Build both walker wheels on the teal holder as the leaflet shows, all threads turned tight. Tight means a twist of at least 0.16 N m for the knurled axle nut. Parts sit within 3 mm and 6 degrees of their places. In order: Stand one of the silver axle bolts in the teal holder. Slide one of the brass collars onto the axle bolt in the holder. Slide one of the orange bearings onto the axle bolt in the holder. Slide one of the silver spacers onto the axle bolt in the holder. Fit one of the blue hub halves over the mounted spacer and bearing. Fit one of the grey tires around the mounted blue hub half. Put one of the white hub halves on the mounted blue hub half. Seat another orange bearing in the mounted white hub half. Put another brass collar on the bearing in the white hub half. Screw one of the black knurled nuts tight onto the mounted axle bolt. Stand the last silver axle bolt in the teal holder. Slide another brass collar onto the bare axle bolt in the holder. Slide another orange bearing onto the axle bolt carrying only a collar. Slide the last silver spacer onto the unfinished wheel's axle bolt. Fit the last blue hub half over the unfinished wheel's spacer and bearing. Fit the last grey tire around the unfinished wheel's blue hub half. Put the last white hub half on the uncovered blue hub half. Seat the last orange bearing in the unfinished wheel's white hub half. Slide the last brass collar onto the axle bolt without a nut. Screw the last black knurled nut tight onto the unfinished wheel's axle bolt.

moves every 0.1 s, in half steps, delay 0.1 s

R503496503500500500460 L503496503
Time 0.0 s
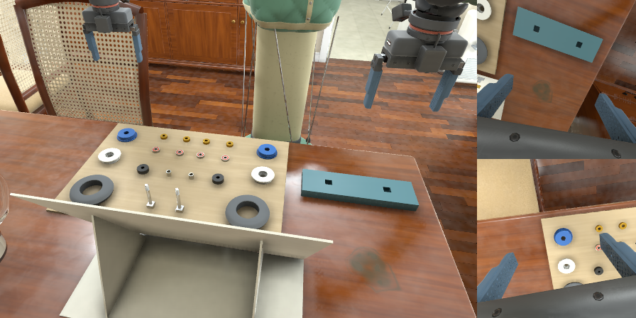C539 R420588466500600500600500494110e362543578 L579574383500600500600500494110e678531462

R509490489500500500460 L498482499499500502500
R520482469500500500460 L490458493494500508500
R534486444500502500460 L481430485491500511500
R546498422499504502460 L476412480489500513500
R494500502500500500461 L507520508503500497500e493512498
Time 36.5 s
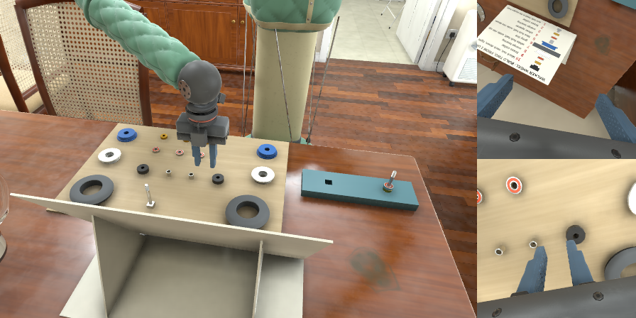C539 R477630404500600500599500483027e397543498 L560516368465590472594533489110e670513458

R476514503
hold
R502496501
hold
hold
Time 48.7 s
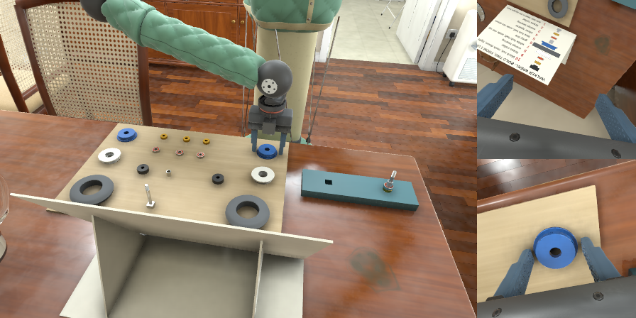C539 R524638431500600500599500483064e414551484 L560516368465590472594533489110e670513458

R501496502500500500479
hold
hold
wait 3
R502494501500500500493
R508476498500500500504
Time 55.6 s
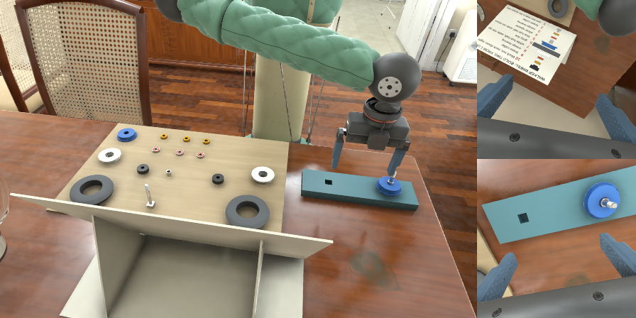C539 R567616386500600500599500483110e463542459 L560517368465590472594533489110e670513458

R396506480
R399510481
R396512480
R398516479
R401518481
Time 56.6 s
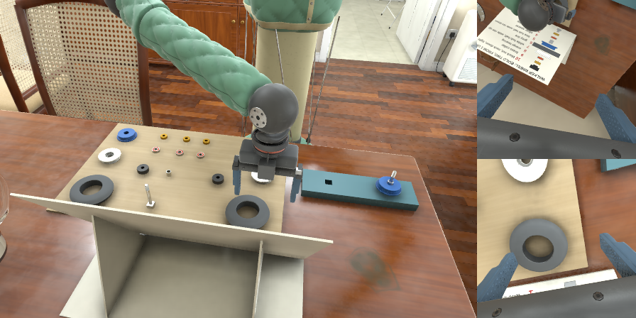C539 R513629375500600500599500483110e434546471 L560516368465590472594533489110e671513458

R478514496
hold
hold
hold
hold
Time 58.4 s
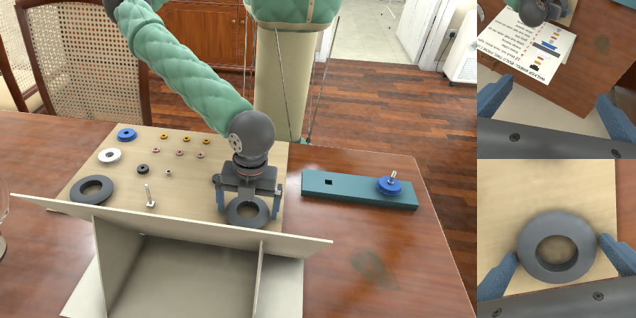C539 R509639374500600500599500483110e434551472 L560517368465590472594533489110e671513458

hold
R501498502500500500483
hold
hold
hold
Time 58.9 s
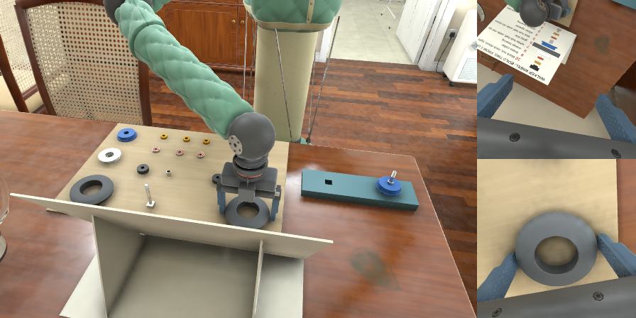C539 R509639374500600500599500483099e434551472 L560516368465590472594533489110e671513458

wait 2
R501492504500500500493
R512476505
R527458507
R554448514
R578446519
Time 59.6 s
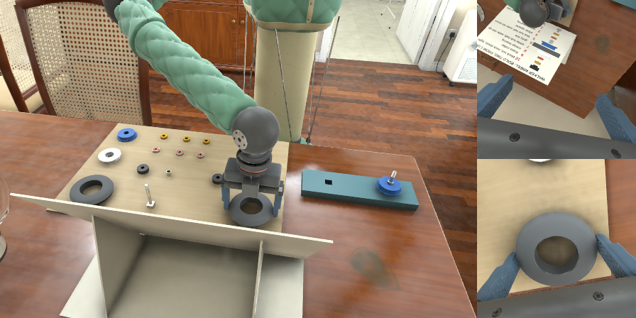C539 R514634375500600500599500483099e436548471 L560517368465590472594533489110e671513458

R592452521
R593460521
R596466522
R598466524
R596470522
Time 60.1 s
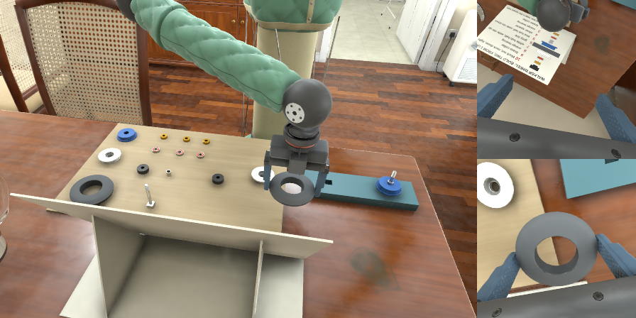C539 R539623380499600500599501483099e448544465 L560517368465590472594533489110e670513458

R600472523499500498500
R601476525
R597478524
R597480524
R600484523
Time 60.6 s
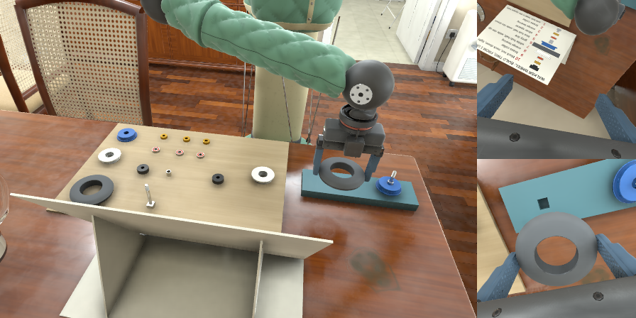C539 R566617386500600500599500483099e466543459 L561516368465590472594533489110e670513458

R600488523
R596494524
R588512523
R570534517
R538548510
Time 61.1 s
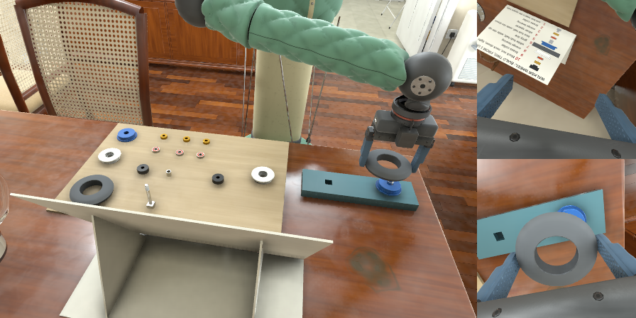C539 R594620392500600501599500483099e486546456 L561516368465590472594533489110e670513458

R510548505
R497528503
R497506503
hold
hold
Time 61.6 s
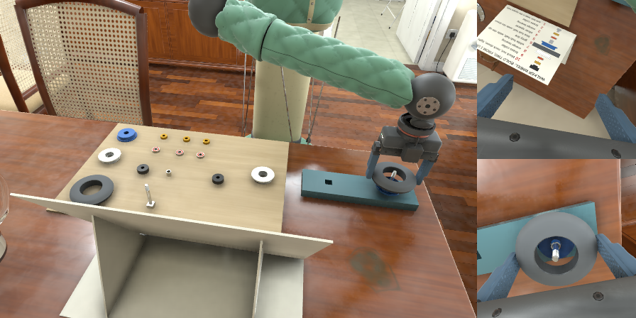C539 R595627392500600500599500483099e488549457 L560517368465590472594533489110e670513458

R499504504
R497512505
R497514503
R499510502
R499510502
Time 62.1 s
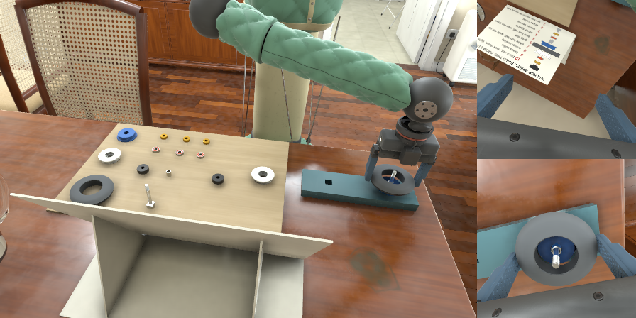C539 R595630393500600500599500483099e488551457 L560517368465590472594533489110e670513458

R499510502
hold
hold
hold
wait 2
R497496503
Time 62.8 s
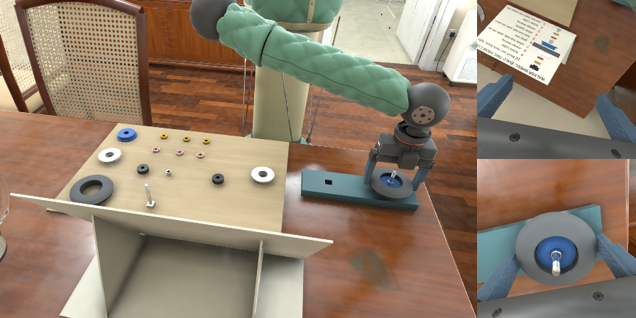C539 R595632393500600500599500483099e488552458 L560516368465590472594533489110e670513458

hold
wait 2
R498496501500500500510
hold
R499496502
hold
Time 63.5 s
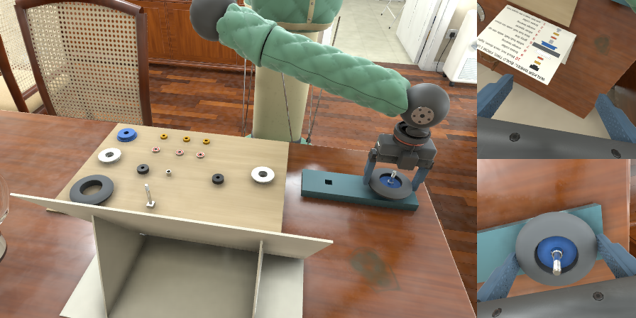C539 R595632393500600500599500483109e488552457 L560516368465590472594533489110e670513458

R499484502
R499460502
R488436503498500501464
R473420508
R447432511
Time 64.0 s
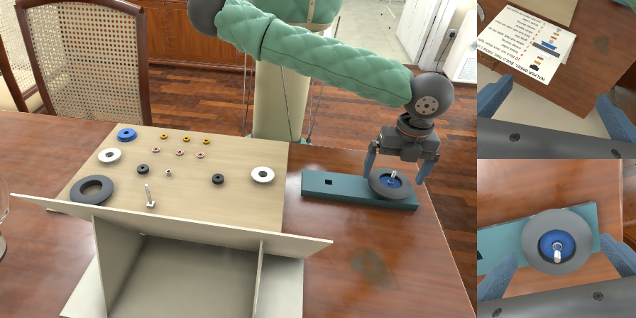C539 R593623393500600499599500483109e483546457 L560517368465590472594533489110e670513458

R419460515
R399486517502500499500
R392496517
R397504519
R393508520
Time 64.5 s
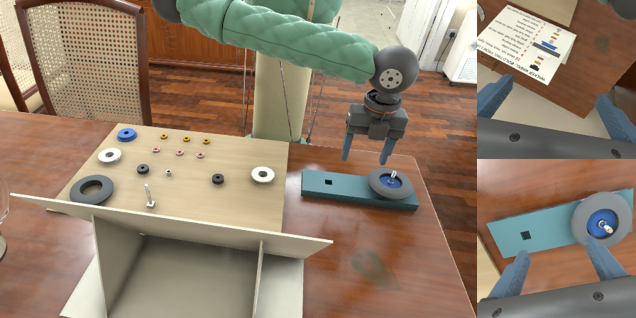C539 R567617397500600500599500483073e458543461 L560517368465590472594533489110e670513458

R397512519
R395516518
R397520519
R401524518e434510531
R403528518
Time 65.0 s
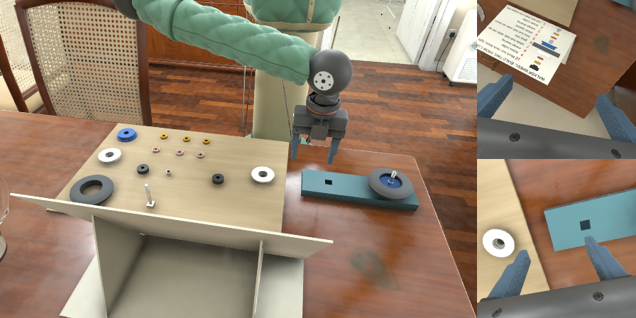C539 R540622402500600500599500483073e435543470 L560516368465590472594533489110e671513458

R401534518
R418538518
R439536513
R462526507
R484512503
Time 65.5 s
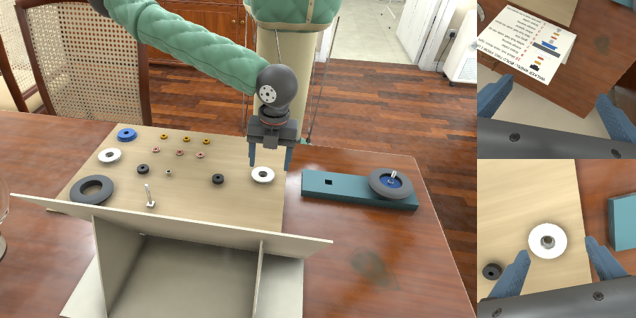C539 R521631405500600500599500483073e421547479 L560516368465590472594533489110e670513458

hold
hold
hold
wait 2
R503496503
hold
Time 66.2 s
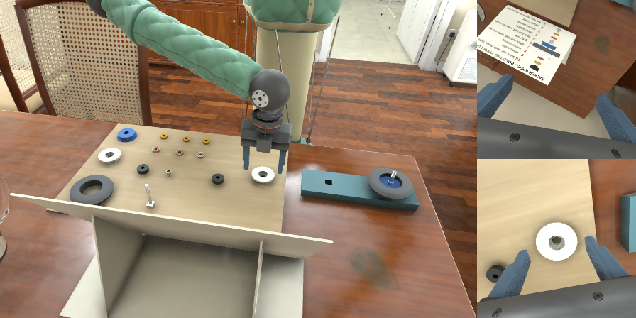C539 R520632405500600500599500483073e421547479 L560516368465590472594533489110e670513458

hold
R501498502
hold
hold
R499504502
R499512502
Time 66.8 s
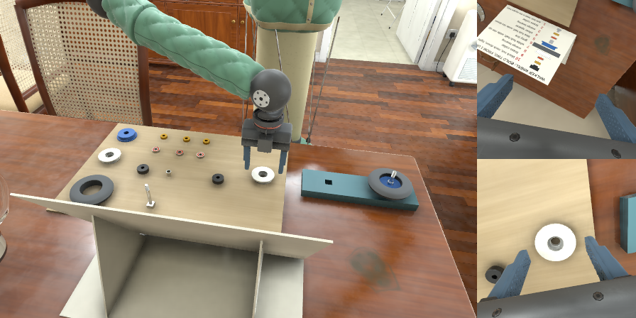C539 R520633405500600500599500483073e421547479 L560516368465590472594533489110e670513458

R501516502
R501516502
R501512502
R499506502
R499502502
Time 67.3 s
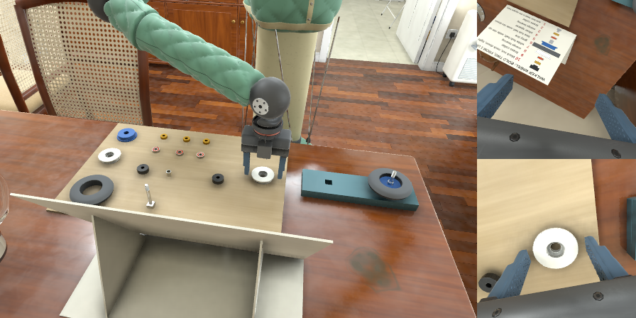C539 R520637405500600500599500483073e422549479 L560516368465590472594533489110e670513458

hold
hold
R501496502500500500478
hold
hold
hold
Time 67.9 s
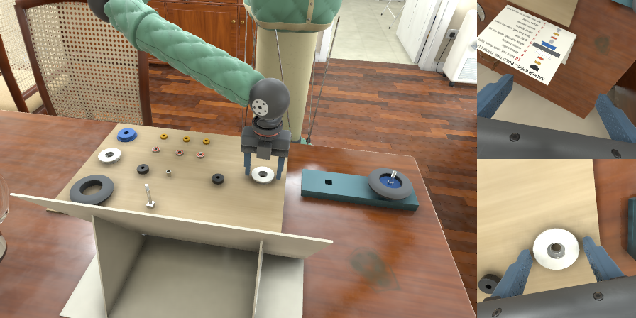C539 R520637405500600500599500483058e422549479 L560516368465590472594533489110e670513458

hold
hold
R506484500
R516462499
R540444495
R569440488
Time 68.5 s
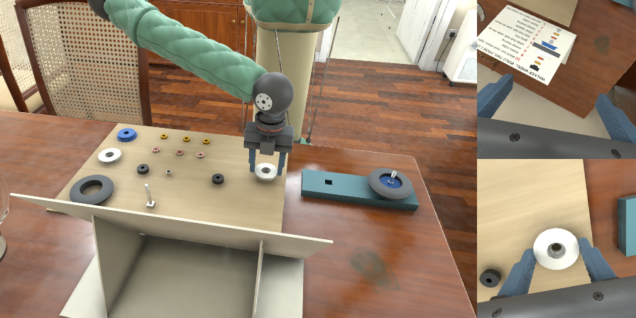C539 R524631404500600500599500483058e424547477 L560516368465590472594533489110e670513458

R591446484
R601452483
R603462483
R605468482
R605472482e601498460
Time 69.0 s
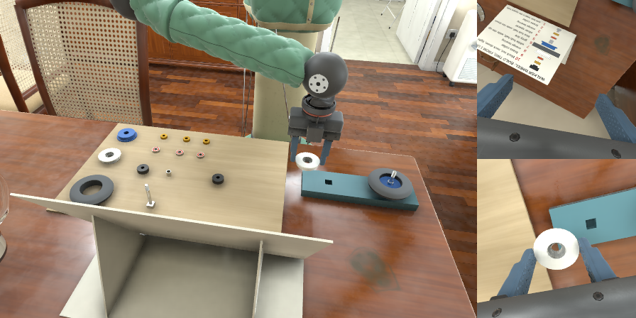C539 R551620399500600501599500483058e445543466 L560517368465590472594533489110e670513458

R607474482e606496463
R605478482
R603484483
R597490484
R580496487
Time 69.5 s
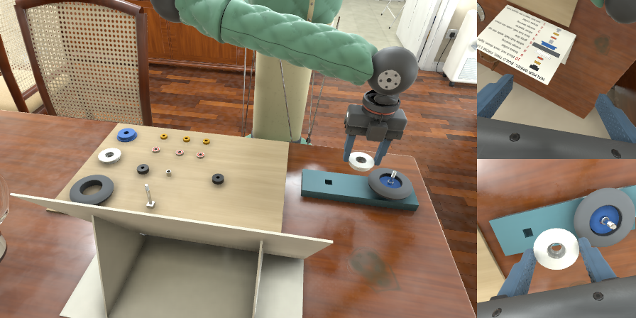C539 R580615394500600501599500483058e471542458 L561516368465590472594533489110e670513458

R548500492
R520498498
hold
hold
hold
